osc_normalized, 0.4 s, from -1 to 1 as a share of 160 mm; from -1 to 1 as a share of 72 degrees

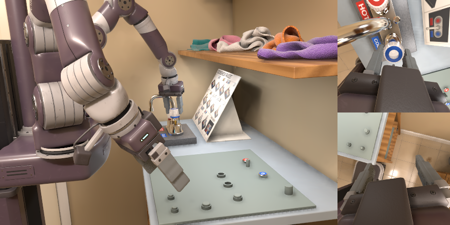R 276 -392 187, 50 23 -83, 43 -90 1, 94. L 397 388 138, 11 20 -97, 88 -47 0, 45. Base. Camera 230 -970 423, 10 97 -21, 99 -12 -6

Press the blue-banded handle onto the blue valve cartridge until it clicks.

[0.001, 0.000, 0.000, 0.000, 0.000, 0.000, -1.00, 0.014, 0.043, -0.038, 0.002, 0.007, -0.001, 0.28, 0.000, 0.000, 0.000]
